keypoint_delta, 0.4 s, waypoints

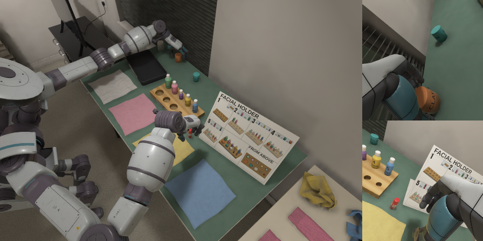R 30 868 573, 0 100 0, 80 0 59, 48, tips 21 24 153, 30 92 154, 6 92 155. L -33 999 1371, 13 98 17, -91 5 40, 82, tips 21 -7 153, 30 -109 155, 6 -109 155. Base. Camera 1054, -1 80 60, 100 1 0

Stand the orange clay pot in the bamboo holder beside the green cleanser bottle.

R500500500504501503497501497t500500500i500500500m500500500 L500500500511499495490500505t500493500i500505500m500508500
